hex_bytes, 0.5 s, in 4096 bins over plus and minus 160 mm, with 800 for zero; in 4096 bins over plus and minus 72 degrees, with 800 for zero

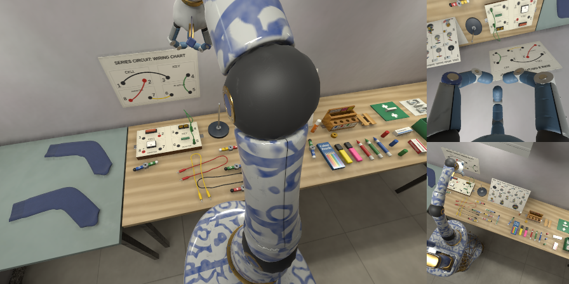R -68 280 567, -15 90 40, -86 -32 40, 20, tips 0 -18 132, 16 9 133, -16 9 133. Base. Head -14 53. Camera 813, 0 80 60, 100 0 0

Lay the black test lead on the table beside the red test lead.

8048037FF800800800DBF8008008008008008008008008006DEBE77FD800800
